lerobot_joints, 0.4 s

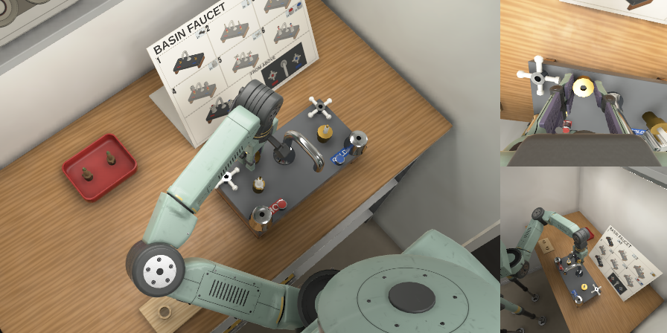R joints -46 111 69 116 61 98 94, 594 -122 103, 0 0 -100, 18 -98 0, 34. Torso joints 579. Base. Camera 222 269 1328, 27 -28 -92, -64 -77 5
{"j1.pos": -45.9, "j2.pos": 111.4, "j3.pos": 68.7, "j4.pos": 115.9, "j5.pos": 61.3, "j6.pos": 98.4, "j7.pos": 93.6, "grip.pos": 28, "t1.pos": 578.5, "forward.pos": 0.0, "left.pos": 0.0, "turn_left.pos": 0.0}

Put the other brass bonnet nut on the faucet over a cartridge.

{"j1.pos": -47.2, "j2.pos": 116.4, "j3.pos": 65.1, "j4.pos": 112.3, "j5.pos": 55.7, "j6.pos": 100.5, "j7.pos": 48.0, "grip.pos": 20, "t1.pos": 578.4, "forward.pos": 0.0, "left.pos": 0.0, "turn_left.pos": 0.0}
